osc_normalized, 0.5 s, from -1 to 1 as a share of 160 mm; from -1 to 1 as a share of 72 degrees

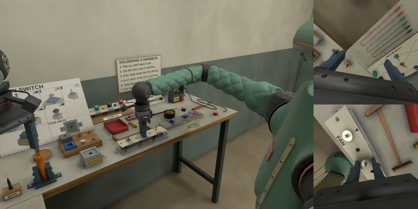R 658 -222 56, 0 0 -100, 61 -80 0, 31. L 753 313 262, 0 0 -100, 0 100 0, 110. Base. Camera 324 563 535, 30 -88 -37, -95 -31 -1

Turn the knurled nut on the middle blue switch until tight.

[0.001, -0.001, -0.003, 0.000, -0.001, 0.031, 0.99, 0.000, 0.000, 0.000, 0.000, 0.000, 0.000, -1.00, 0.000, 0.000, 0.000]
